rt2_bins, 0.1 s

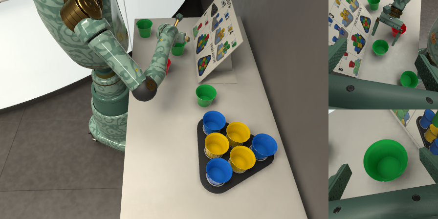R 390 8 122, 29 69 -66, 92 -39 0, 110. L 389 213 444, 4 -76 -65, -99 5 -11, 110. Base. Camera 249 -931 899, 4 55 -83, 100 -9 -1

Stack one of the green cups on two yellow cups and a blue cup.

0 128 129 128 128 128 128 0 128 128 128 128 128 128 0 128 128 128
